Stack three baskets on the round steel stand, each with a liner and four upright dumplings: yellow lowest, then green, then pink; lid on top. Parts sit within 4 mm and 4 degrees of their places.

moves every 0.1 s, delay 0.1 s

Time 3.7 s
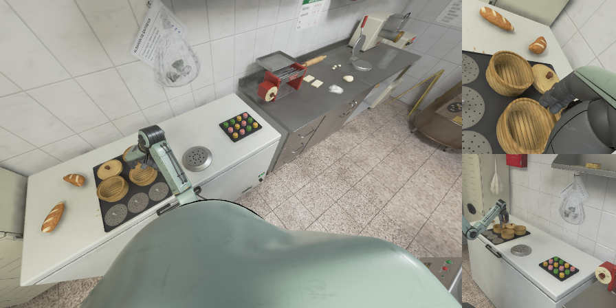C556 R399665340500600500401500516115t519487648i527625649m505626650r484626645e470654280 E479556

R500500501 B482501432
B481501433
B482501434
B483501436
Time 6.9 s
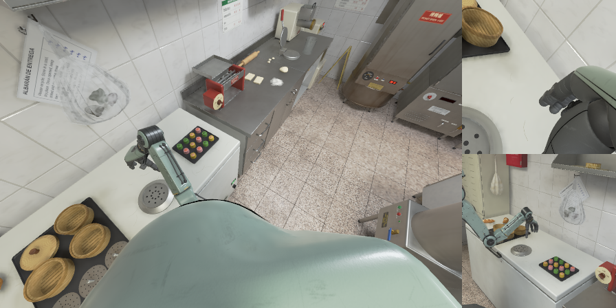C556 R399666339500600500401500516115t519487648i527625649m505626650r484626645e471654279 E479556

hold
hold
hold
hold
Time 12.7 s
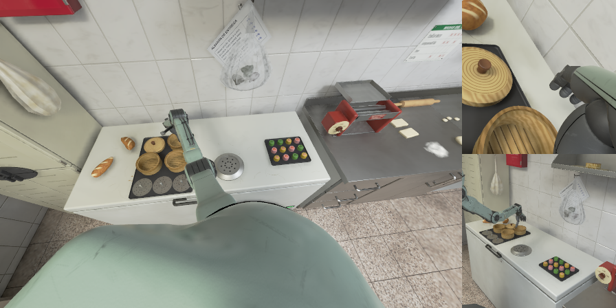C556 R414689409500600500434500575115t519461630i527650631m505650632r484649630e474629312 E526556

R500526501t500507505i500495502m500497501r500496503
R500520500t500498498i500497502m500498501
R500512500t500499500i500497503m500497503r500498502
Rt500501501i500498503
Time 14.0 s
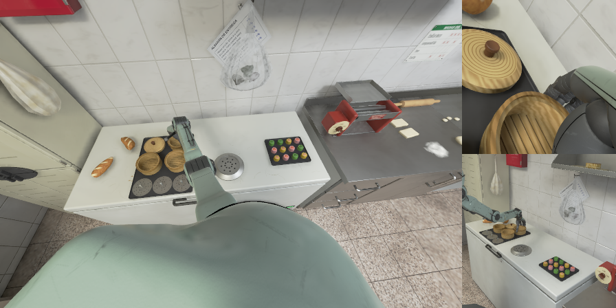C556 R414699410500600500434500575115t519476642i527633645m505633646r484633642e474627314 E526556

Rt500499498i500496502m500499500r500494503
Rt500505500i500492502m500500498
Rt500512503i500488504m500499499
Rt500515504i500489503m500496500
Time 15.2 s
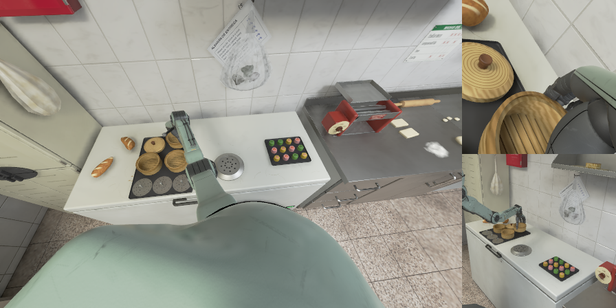C556 R416687409500600500433500574115t521481644i527632646m505631647r484625646e475629312 E526556

R533467492
R545477488499498500500
R555487484499497500500
R560497480
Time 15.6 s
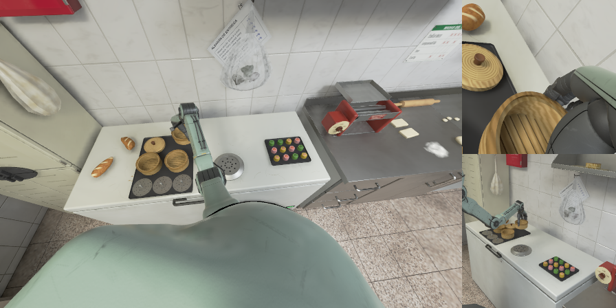C556 R432675405500600501431499573115t520481643i528632646m505630647r484625646e483637308 E526556

R560504477499498500500
R557509473
R554511470499499499500
R552512467499498499500
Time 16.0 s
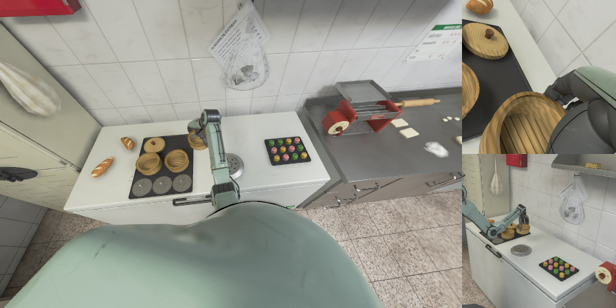C556 R458677394499600501430499571115t520481643i528632646m505630647r484625646e496648297 E526556

R552513465
R551514463
R550514464498498500500
R549514466
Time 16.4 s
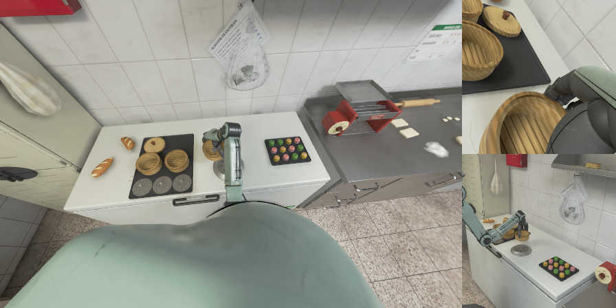C556 R480682378499600501428499570115t520481643i528632646m505630647r484625646e506657282 E526556

R545515470499499499500
R532517479
R519517488
R509512494
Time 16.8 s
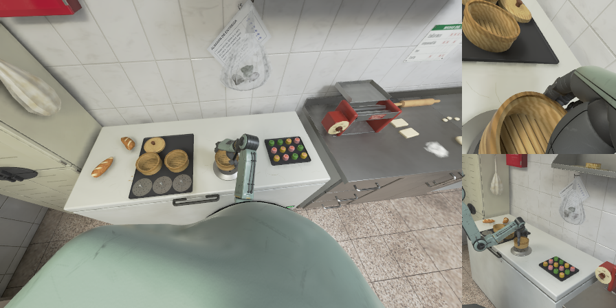C556 R496689367499600500427499568115t519481643i528632646m505630647r484625646e511662271 E526556

Rt497508502m500492502r501498500
hold
hold
R500504500
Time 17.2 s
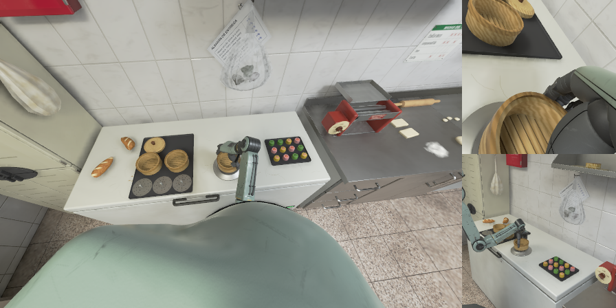C556 R498691366500600500427500568115t519480643i528631646m505630648r484625646e512662269 E526556

R500509501500500499500
R500510501
R500508500
R500504499501500500500
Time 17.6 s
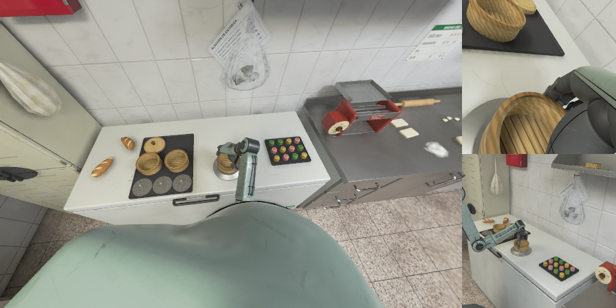C556 R498695366501600500427501568115t519480643i528631646m505630648r484625646e512662268 E526556

Rt499508501r501497501
R500501500
hold
Rt501506502i499491503m500494501r500498500
Rt499502501i500497501m500498500r500499500
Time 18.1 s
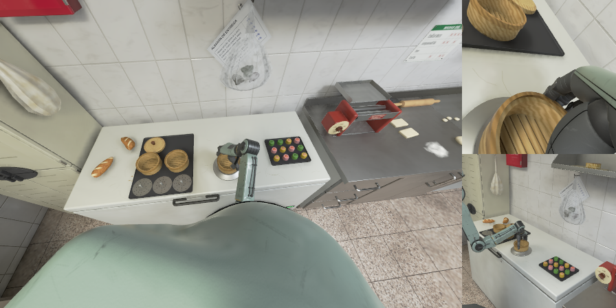C556 R498695366501600501427500568115t519480643i528631646m505630648r484625646e511663267 E526556

Rt499500500i500501500m500501500r500501500
Rt499500499m500501499
Rt499500499i500500499m500501499r500502499
Rt498500499i500500499m500501499
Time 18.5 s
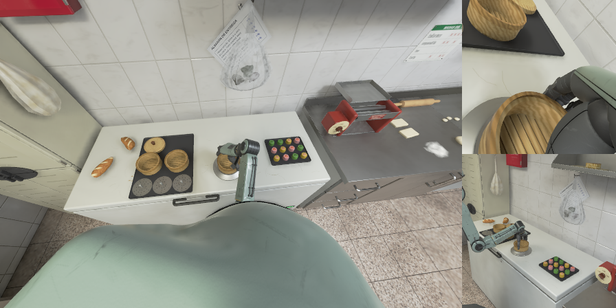C556 R498695366500600501427500568115t520478642i528634645m505632647r484626646e511663267 E526556

Rt504497499i500502498m500503498r500503498
Rt501493497i500508495m500508495r500508496
Rt503493497i500506496m500507495r500510494
Rt499497498r500509494
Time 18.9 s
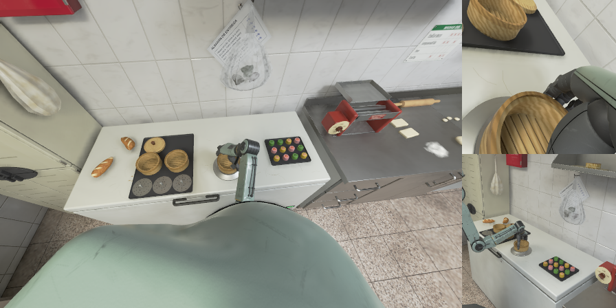C556 R498695366501600501427500568115t521473640i528638642m505637643r484632642e511662267 E526556

R500499500t498501500r500507495
R500492500
R500485500r500502499
R500478500
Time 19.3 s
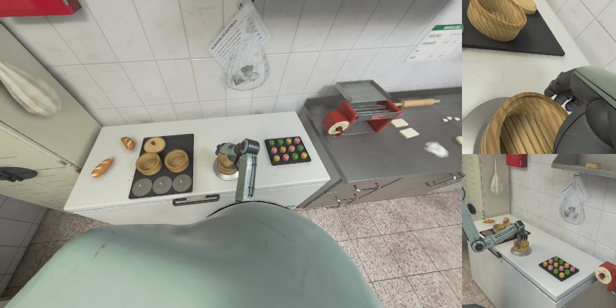C556 R498694366501600501427500568115t520473639i528640640m505640641r484640637e511662268 E526556

R500473500
R500476500
R500483500
R500491500
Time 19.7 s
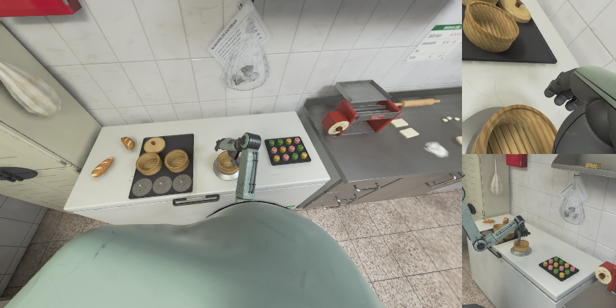C556 R498684366501600501427500568115t519473639i528640640m505640641r484640637e512661271 E526556

hold
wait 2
Ri499499501m500499500
Rt500503502i497496503m500482504r500490503
Rt503508505i494491506m500439490r499450501
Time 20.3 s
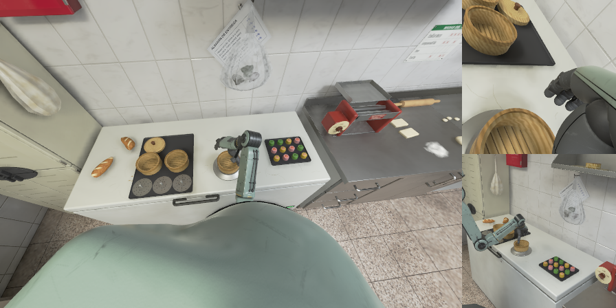C556 R498681366501600501427500568115t519473639i528640640m505639641r484640637e512661272 E526556

Rt501513508i493487507m502421463r501417473
Rt503512507i495489505m503438449r503425445
Rt501508504m502473465r503461449
Rt499503501m501494486r502490473
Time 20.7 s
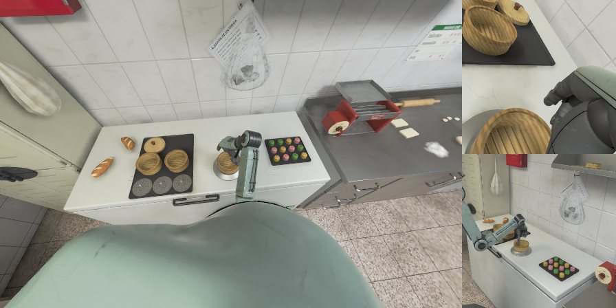C556 R498681366501600501427500568090t521484647i520628647m507559609r485558612e512661272 E526556

Rm500499493r501498492
Rr500500494
Rm500499496
R496500499t500502501i500491502
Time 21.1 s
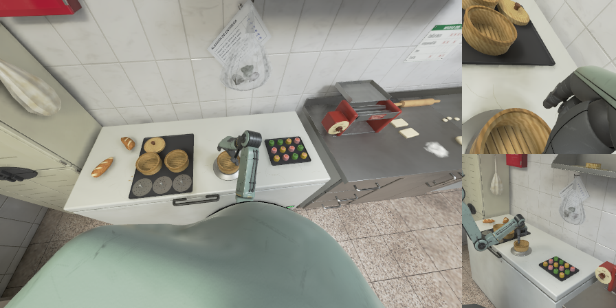C556 R498681366501600501427500568083t520487648i520625648m507553591r487548583e512661272 E526556

R486501496t500506501i500488502r500500499
R474501493t500509501i500486501
R460502489t500511501i500489500
R450502486i500490500
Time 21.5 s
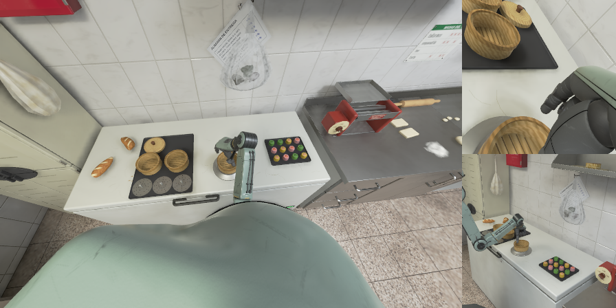C556 R492682365501600501427500568072t520492648i520613650m508552590r487548580e510662270 E526556

R446503484500500501500t500506499i500490500
R444503484t499505498i500489500
R444503484t499507499i500489500
R443503484t500509500i500489500
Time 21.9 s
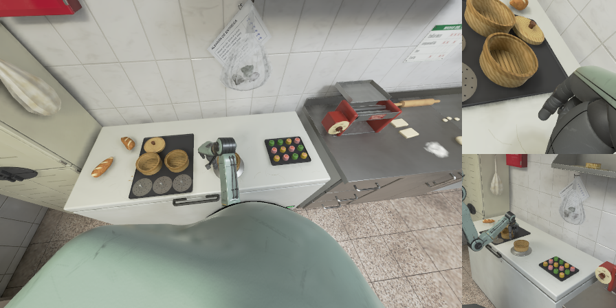C556 R468683358501600500427500569054t520502649i520600650m508552590r487548580e504663264 E526556

R443503483t500510500i500489500
R443503483501500502500t500511500i500489500
R444503484t500511500i501489500
R444503484t500511500i500495500
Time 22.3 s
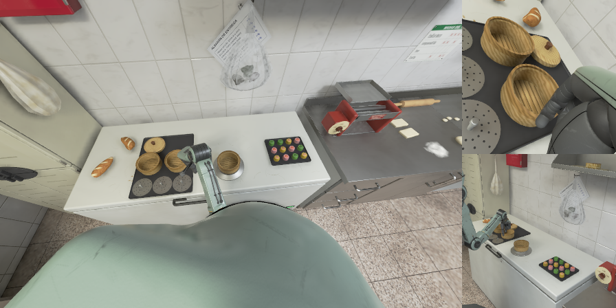C556 R443684351500600501427500569036t520514649i520586650m508552590r487548580e499664262 E526556

R443502484t500511500i500496500
R443503484t500511500
R444503484t500499500
R444502485500500502500t500504499i501493498m500500499r500500498
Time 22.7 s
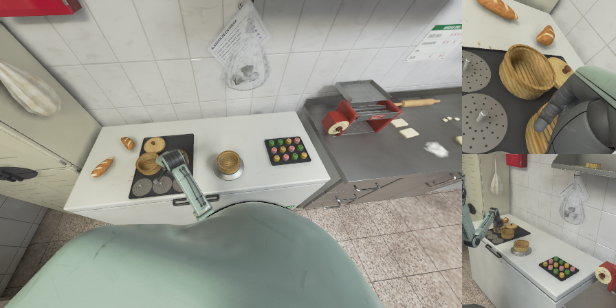C556 R415686343500600501427499569018t520529649i520579650m508552590r487548580e488662263 E526556

R443503484t500502500i500499500m500501500r500500499
R444503484t500505500r500500501
R447504486t500504501m500500501r500500501
R455506488t500505499i500495499m500500499r500500499
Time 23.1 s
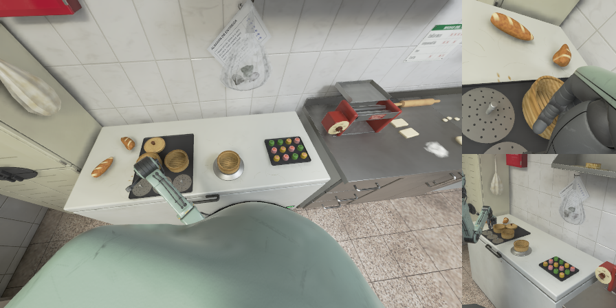C556 R392687336499600501427499569015t520531649i521578650m508553589r487548579e479659265 E526556

R470510492t500502500i500501500m500499500r500500499
R485511496r500500501
R495507499m500500501r500500501
hold
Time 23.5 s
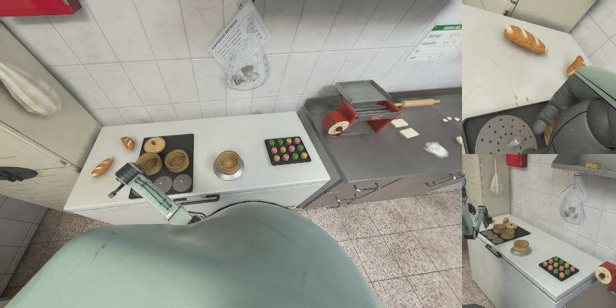C556 R378691332499600501427499569012t520534649i521578650m508552590r487548579e472656266 E526556

hold
hold
hold
R496510501501500500500
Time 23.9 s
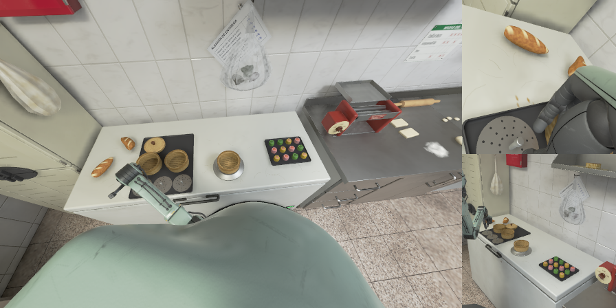C556 R378691333498600501427498569013t520533649i521579650m508552590r487548580e472656266 E526556

R492520502
R493523501
R497520500
R500512500
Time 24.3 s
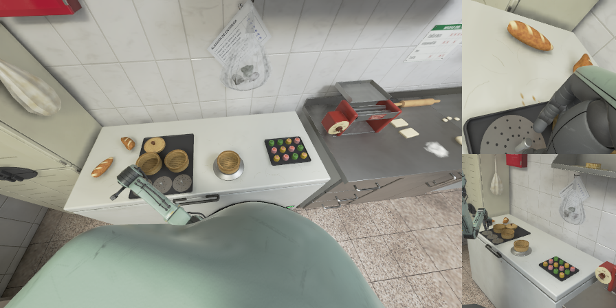C556 R375700333499600502427498569013t520533649i521579650m508552590r487548580e471656266 E526556

hold
hold
R500500500
Rt500503500i500498500
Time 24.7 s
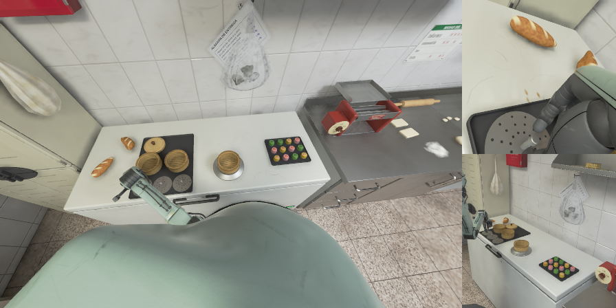C556 R375701333498600502427497569013t520533649i521579650m508552590r487548580e471656266 E526556

Rt500506500i500495500
Ri500495500
Rt500505500i501494500
Rt500505500i501494500
